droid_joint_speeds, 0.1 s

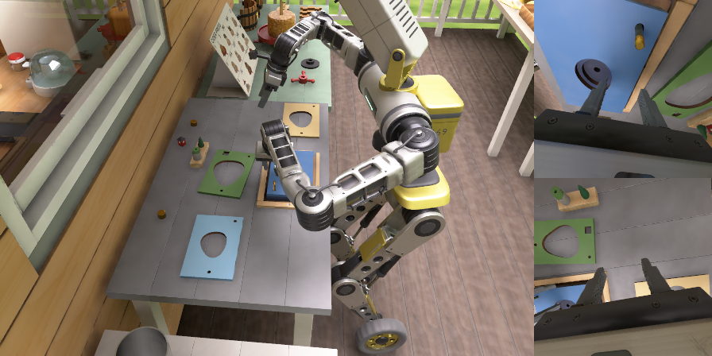R joints 98 70 -84 131 -100 90 67, 397 -261 169, 38 -4 -93, -11 -99 0, 58. L joints 76 25 -83 107 -94 74 159, 374 -27 63, -7 -37 -93, 98 -18 0, 52. Torso joints 365. Base. Camera 480 1007 956, -5 -74 -67, -100 9 -2

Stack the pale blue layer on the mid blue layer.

[0.00, 0.00, 0.00, 0.00, 0.00, 0.00, -0.01, 0.47, 0.39, 0.08, 0.02, -0.18, 0.20, 0.57, -0.17, 0.59, -0.001, 0.000, 0.000, 0.00]
